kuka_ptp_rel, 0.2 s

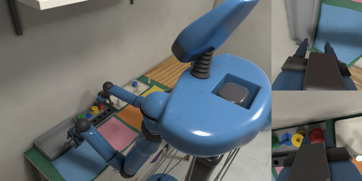R joints -13 38 62 -5 -79 12, 720 -92 37, 37 0 -93, 0 -100 1, 45. L joints 16 10 124 7 -108 -102, 522 311 134, 45 0 -89, -89 0 -45, 60. Torso joints 587. Base. Camera -189 759 1113, 46 -66 -60, -79 -61 7

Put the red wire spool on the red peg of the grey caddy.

R: PTP_REL {A1 0.00, A2 0.07, A3 -0.21, A4 0.00, A5 0.11, A6 0.01}
R: GRIP(54.5)
L: PTP_REL {A1 -0.03, A2 0.03, A3 -0.08, A4 -0.02, A5 0.02, A6 0.01}
